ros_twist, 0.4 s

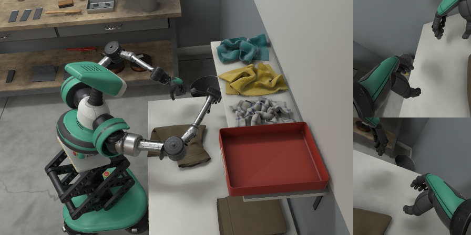R 655 -251 885, -9 5 -99, 75 67 -4, 60, tips 15 9 124, 21 84 125, 4 85 125, -12 85 121, -27 87 109. L 569 -81 891, -1 -11 -99, -100 -10 2, 60, tips 15 -9 124, 21 -85 125, 4 -85 125, -13 -85 122, -27 -87 109. Base. Camera -164 -1257 2241, 35 57 -74, 82 -57 -6

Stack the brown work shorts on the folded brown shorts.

right_twist: {linear: {x: 0.000, y: 0.000, z: 0.000}, angular: {x: 0.00, y: 0.00, z: 0.00}}
right_gripper: {position: 0.060}
right_thumb: {thumb_x: 0.000, thumb_y: 0.000, thumb_z: 0.000}
right_index: {index_x: 0.000, index_y: 0.000, index_z: 0.000}
right_middle: {middle_x: 0.000, middle_y: 0.000, middle_z: 0.000}
right_ring: {ring_x: 0.000, ring_y: 0.000, ring_z: 0.000}
right_little: {little_x: 0.000, little_y: 0.000, little_z: 0.000}
left_twist: {linear: {x: 0.000, y: 0.000, z: 0.000}, angular: {x: 0.00, y: 0.00, z: 0.00}}
left_gripper: {position: 0.060}
left_thumb: {thumb_x: 0.000, thumb_y: 0.000, thumb_z: 0.000}
left_index: {index_x: 0.000, index_y: 0.000, index_z: 0.000}
left_middle: {middle_x: 0.000, middle_y: 0.000, middle_z: 0.000}
left_ring: {ring_x: 0.000, ring_y: 0.000, ring_z: 0.000}
left_little: {little_x: 0.000, little_y: 0.000, little_z: 0.000}
cmd_vel: {linear: {x: -0.121, y: -0.185}, angular: {z: 0.269}}
